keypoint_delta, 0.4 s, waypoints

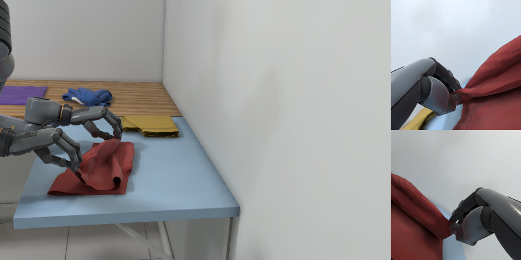R -262 405 885, 63 76 15, 74 -65 16, 0, tips 18 44 120, 24 57 124, 6 57 123, -13 53 121. L -213 431 1152, 64 75 14, -74 66 -17, 1, tips 16 -43 121, 25 -59 125, 6 -61 126, -13 -52 121. Base. Camera 478, 2 32 95, 100 -7 0

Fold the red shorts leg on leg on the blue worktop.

R471533496522482504519479503t504526485i498480491m500490495r500499500 L481518496525477505516481503t506472485i498522490m500514493r500500500 B500500500
